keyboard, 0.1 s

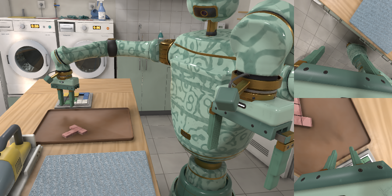R -345 406 958, 0 100 1, -97 0 24, 40. L 167 236 334, 0 100 0, -51 0 86, 110. Base. Camera 469, 1 36 93, 100 -3 0

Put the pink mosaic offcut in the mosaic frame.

R> d12 f1 s27 e3
